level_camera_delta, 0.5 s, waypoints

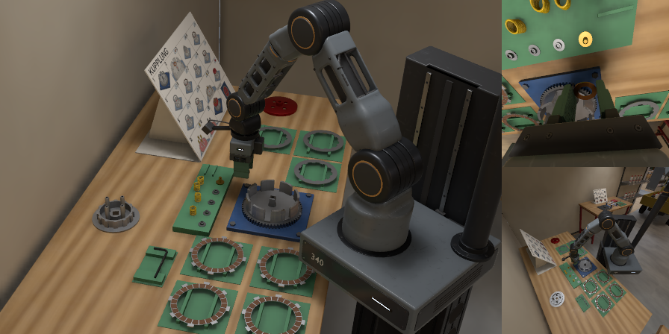R 18 1008 1472, 0 100 0, 21 0 98, 35. Base. Camera 1088, 2 56 83, 100 -4 0

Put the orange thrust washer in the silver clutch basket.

R571490423500500499492 B500500500
